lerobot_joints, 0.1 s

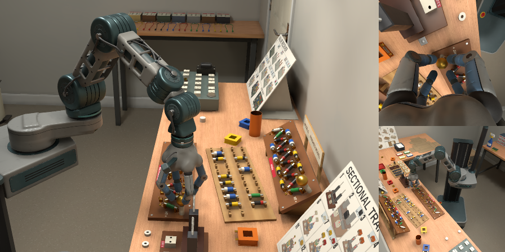R joints 31 60 31 97 0 51 -150, 201 -497 85, 0 0 -100, 50 87 0, 38, tips 0 -29 157, 29 0 157, 0 29 157, -29 0 157. Torso joints 581. Base. Camera -587 -1161 794, 70 57 -44, 64 -77 1
{"j1.pos": 30.7, "j2.pos": 59.8, "j3.pos": 31.5, "j4.pos": 97.3, "j5.pos": -0.2, "j6.pos": 51.4, "j7.pos": -150.3, "grip.pos": 24, "thumb_x.pos": 0.0, "thumb_y.pos": -28.6, "thumb_z.pos": 157.4, "index_x.pos": 29.1, "index_y.pos": 0.0, "index_z.pos": 157.3, "middle_x.pos": 0.0, "middle_y.pos": 28.6, "middle_z.pos": 157.3, "ring_x.pos": -29.4, "ring_y.pos": 0.0, "ring_z.pos": 157.3, "t1.pos": 580.9, "forward.pos": 0.0, "left.pos": 0.0, "turn_left.pos": 0.0}

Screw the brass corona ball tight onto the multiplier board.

{"j1.pos": 30.6, "j2.pos": 59.9, "j3.pos": 33.1, "j4.pos": 97.9, "j5.pos": -0.2, "j6.pos": 49.2, "j7.pos": -150.2, "grip.pos": 24, "thumb_x.pos": 0.0, "thumb_y.pos": -29.3, "thumb_z.pos": 157.3, "index_x.pos": 29.0, "index_y.pos": 0.0, "index_z.pos": 157.4, "middle_x.pos": 0.0, "middle_y.pos": 29.3, "middle_z.pos": 157.4, "ring_x.pos": -29.5, "ring_y.pos": 0.0, "ring_z.pos": 157.3, "t1.pos": 580.9, "forward.pos": 0.0, "left.pos": 0.0, "turn_left.pos": 0.0}
